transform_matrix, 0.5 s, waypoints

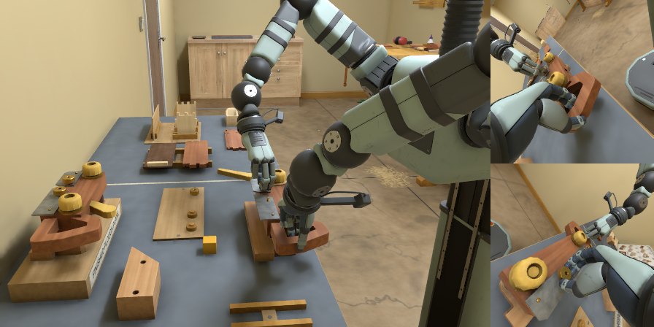R 431 -83 965, 0 -1 -100, -4 100 -1, 16, tips 11 25 104, 21 55 105, 6 52 104, -8 34 50. L 419 117 936, 0 1 -100, 9 100 1, 18, tips 12 -23 105, 20 -56 106, 5 -53 106, -8 -36 47. Base. Camera 675 746 1357, -22 -90 -37, -97 24 0
right matrix: -0.999 -0.041 0.002 0.431 -0.041 0.999 -0.007 -0.083 -0.002 -0.007 -1.000 0.965; gripper: 0.016; thumb: 0.011 0.025 0.104; index: 0.021 0.055 0.105; middle: 0.006 0.052 0.104; ring: -0.008 0.034 0.050
left matrix: -0.996 0.089 0.001 0.419 0.089 0.996 0.007 0.117 0.000 0.007 -1.000 0.936; gripper: 0.018; thumb: 0.012 -0.023 0.105; index: 0.020 -0.056 0.106; middle: 0.005 -0.053 0.106; ring: -0.008 -0.036 0.047
base: 0.000 0.000 0.000

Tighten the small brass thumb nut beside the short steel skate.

right matrix: -0.483 0.876 0.001 0.431 0.876 0.483 -0.002 -0.082 -0.002 0.000 -1.000 0.966; gripper: 0.001; thumb: 0.016 0.040 0.099; index: 0.019 0.047 0.103; middle: 0.005 0.047 0.102; ring: -0.009 0.035 0.048
left matrix: -0.996 0.091 0.001 0.419 0.091 0.996 0.007 0.117 0.000 0.007 -1.000 0.936; gripper: 0.003; thumb: 0.013 -0.044 0.097; index: 0.020 -0.047 0.103; middle: 0.005 -0.044 0.101
